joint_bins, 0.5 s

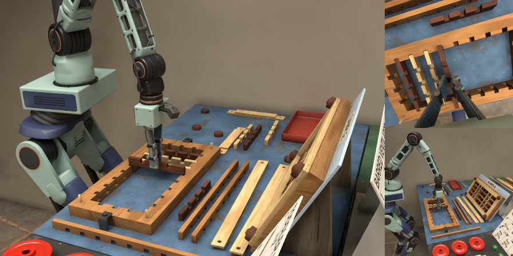R joints 29 35 1 121 -1 24 -20, 387 -193 61, 0 0 -100, -12 -99 0, 11. Torso joints 356. Base. Camera 871 -1296 658, -29 88 -38, 95 30 -3

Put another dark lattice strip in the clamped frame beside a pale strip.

128 130 128 128 128 126 128 1 128 128 128 128
